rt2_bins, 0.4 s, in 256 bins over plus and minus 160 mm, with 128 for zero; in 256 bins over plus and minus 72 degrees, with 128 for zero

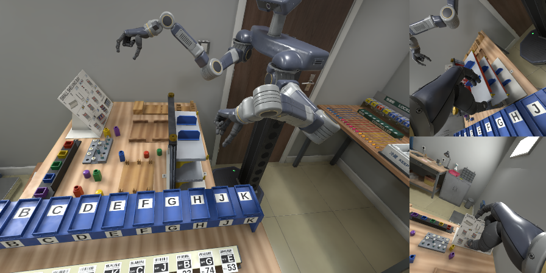R 724 -76 1319, 40 8 -91, 90 -22 38, 36, tips 15 11 124, 23 82 126, 6 40 64, -10 40 66, -22 40 59. L 407 434 1188, 34 -2 -94, 8 100 1, 50, tips 15 -14 124, 23 -79 125, 6 -79 126, -10 -40 66, -21 -39 59. Base. Camera 654 938 1610, -26 -75 -61, -96 26 10

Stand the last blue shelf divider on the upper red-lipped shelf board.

0 128 127 128 128 128 128 163 128 128 128 128 128 128 128 128 128 128 128 128 128 128 128 129 133 128 128 128 127 122 128 128 128 128 128 128 128 128 128 128 128 128 128 128 128 128 128 128
